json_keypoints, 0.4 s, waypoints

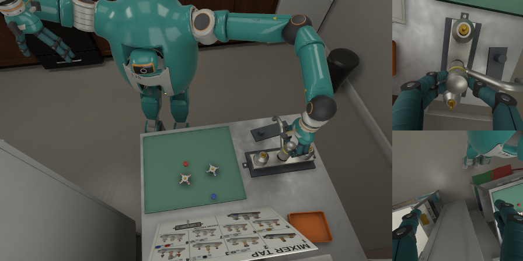R 288 -247 389, 0 0 -100, 0 100 0, 126, tips 0 -75 146, 12 74 147, -12 74 147. L 392 596 140, 0 0 -100, -93 -36 1, 30, tips 0 24 145, 12 -24 146, -12 -23 146. Base. Camera 795 306 877, -50 -7 -86, -13 99 -1
{"right": {"points": [288.4, -247.2, 509.0, 288.3, -320.1, 388.9, 288.3, -174.0, 389.1], "thumb": [0.0, -74.9, 145.6], "index": [11.5, 73.7, 146.7], "middle": [-11.5, 73.7, 146.7]}, "left": {"points": [392.6, 597.0, 259.7, 368.8, 587.3, 139.9, 415.5, 605.6, 139.6], "thumb": [0.0, 23.9, 144.8], "index": [11.5, -23.6, 146.3], "middle": [-11.5, -23.0, 146.1]}, "base": [0.0, 0.0, 0.000]}

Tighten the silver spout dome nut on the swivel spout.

{"right": {"points": [288.9, -247.1, 508.8, 288.8, -320.0, 388.7, 288.8, -173.9, 388.9]}, "left": {"points": [393.9, 596.9, 260.3, 370.6, 581.4, 140.4, 416.7, 611.3, 140.1], "thumb": [0.0, 27.1, 145.2], "index": [11.5, -26.5, 146.7], "middle": [-11.5, -25.9, 146.4]}, "base": [0.1, 0.0, 0.000]}
